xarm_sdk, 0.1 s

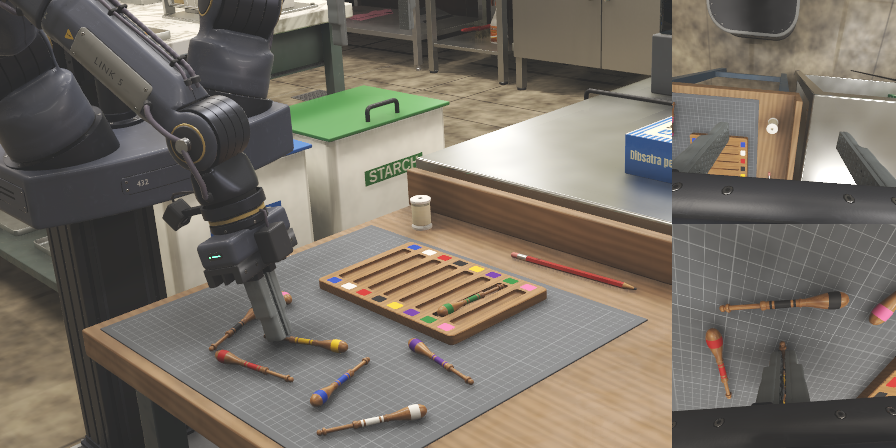R 626 -174 819, 24 10 -97, -38 93 0, 3. L 405 186 1062, 0 0 -100, 0 100 0, 110. Camera 1479 -739 1318, -74 57 -35, 63 77 -8
right.set_servo_cartesian([626.5, -174.2, 819.2, 180.0, 14.9, -157.8])
right.set_gripper_position(21)
left.set_servo_cartesian([404.9, 185.8, 1062.2, 180.0, -0.1, -180.0])
left.set_gripper_position(850)

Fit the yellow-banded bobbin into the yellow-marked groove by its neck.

right.set_servo_cartesian([626.4, -174.1, 826.3, 180.0, 14.9, -157.8])
right.set_gripper_position(0)
left.set_servo_cartesian([404.8, 185.8, 1062.2, 180.0, -0.1, -180.0])
